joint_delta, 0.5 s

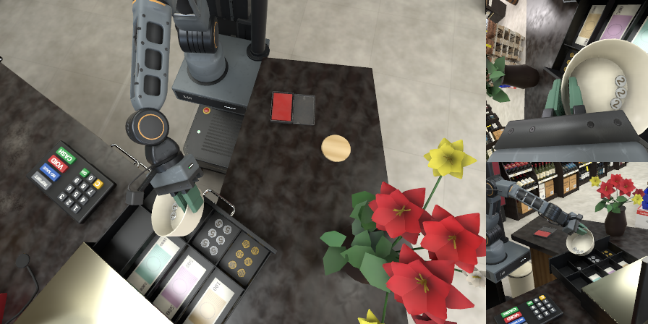R joints -11 12 99 54 33 146, 588 188 213, 57 56 -60, 32 -82 -47, 11. Torso joints 501. Camera 635 339 781, -28 -12 -95, -28 96 -4

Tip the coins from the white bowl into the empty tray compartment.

R549496532709520468489
